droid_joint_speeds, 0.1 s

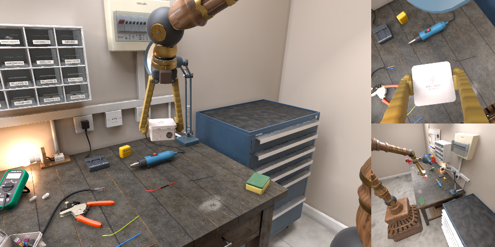R joints -29 -4 120 -19 51 61, 578 211 1136, 32 -11 -94, -37 -93 -1, 94. Camera -90 569 1401, 78 -53 -32, -56 -83 0

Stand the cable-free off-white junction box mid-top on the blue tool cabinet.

[0.37, -0.18, 0.17, -0.03, 0.05, 0.05, 0.37]
